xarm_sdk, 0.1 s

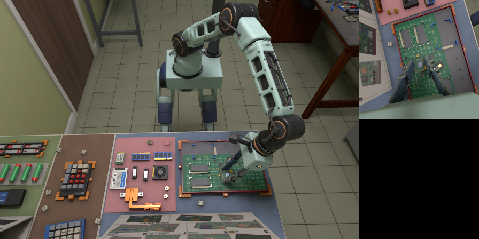R 588 114 895, 0 -39 -92, -100 1 0, 34. Base. Camera 922 -45 1648, -60 0 -80, 2 100 -2
arm.set_servo_cartesian([588.4, 114.4, 894.7, -179.8, -22.8, -90.5])
arm.set_gripper_position(209)
base.move(0.0, 0.0, 0.0)

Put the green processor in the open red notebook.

arm.set_servo_cartesian([588.5, 114.4, 893.7, -179.8, -22.8, -91.0])
arm.set_gripper_position(301)
base.move(-0.1, -0.1, 0.0)
